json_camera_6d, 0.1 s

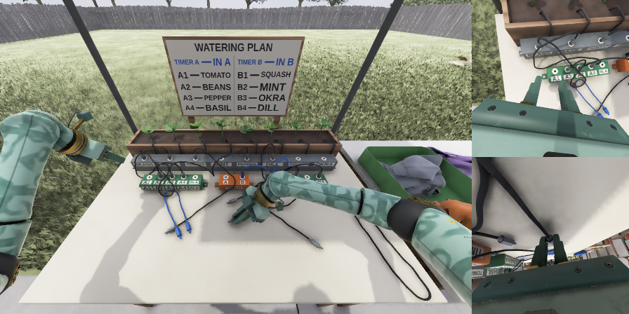R 4 221 566, -65 66 37, 28 66 -69, 13. L -419 4 550, 16 32 93, 94 24 -25, 34. Base. Head 0 43. Camera 574, 0 -73 -68
{"right": {"position": [0.004, 0.221, 0.566], "rotation": [0.708, 0.346, 0.616, 0.278, 0.665, -0.693], "gripper": 0.013}, "left": {"position": [-0.419, 0.004, 0.550], "rotation": [0.301, -0.917, 0.262, 0.940, 0.238, -0.246], "gripper": 0.034}, "base": [0.000, 0.000, 0.000], "head": [-0.002, 0.750]}

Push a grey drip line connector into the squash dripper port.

{"right": {"position": [0.020, 0.189, 0.552], "rotation": [0.776, 0.208, 0.595, 0.347, 0.648, -0.679], "gripper": 0.000}, "left": {"position": [-0.419, 0.004, 0.549], "rotation": [0.301, -0.917, 0.262, 0.940, 0.239, -0.245], "gripper": 0.034}, "base": [0.000, 0.000, 0.000], "head": [-0.002, 0.750]}
